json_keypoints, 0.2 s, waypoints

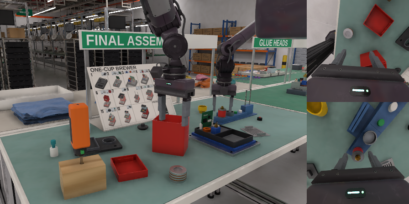R 446 -205 65, 0 0 -100, -77 -64 0, 64. L 245 301 158, 0 0 -100, 98 18 0, 73. Base. Camera -271 778 374, 77 -60 -23, -61 -79 1
{"right": {"points": [446.1, -204.8, 185.2, 478.1, -178.0, 65.2, 413.8, -231.9, 65.3]}, "left": {"points": [245.7, 300.3, 277.8, 290.9, 308.8, 157.7, 199.7, 292.4, 157.9]}, "base": [0.0, 0.0, 0.000]}

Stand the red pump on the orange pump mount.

{"right": {"points": [445.8, -205.1, 182.9, 464.3, -189.7, 62.9, 427.6, -220.4, 62.9]}, "left": {"points": [245.2, 300.3, 278.0, 290.7, 308.4, 157.9, 199.4, 292.5, 158.0]}, "base": [0.2, 0.2, 0.000]}
